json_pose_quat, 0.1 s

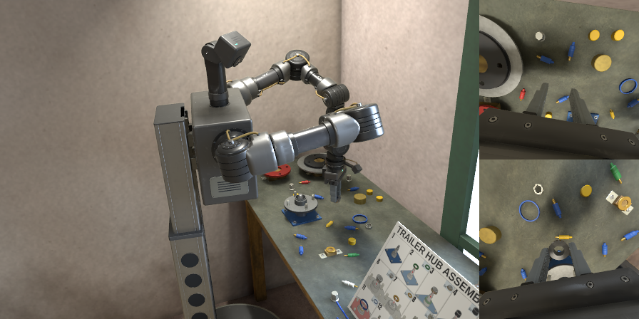R 434 -6 128, 0 0 -100, -58 -82 0, 36. L 519 240 142, 0 0 -100, 6 -100 0, 39. Base. Camera -2 -1384 971, 7 90 -43, 99 -11 -9
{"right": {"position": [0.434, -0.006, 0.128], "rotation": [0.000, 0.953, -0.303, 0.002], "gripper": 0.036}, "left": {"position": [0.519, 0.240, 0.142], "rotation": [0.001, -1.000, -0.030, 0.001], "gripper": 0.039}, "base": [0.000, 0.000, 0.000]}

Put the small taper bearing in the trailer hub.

{"right": {"position": [0.388, 0.035, 0.139], "rotation": [0.000, 0.952, -0.306, -0.001], "gripper": 0.030}}
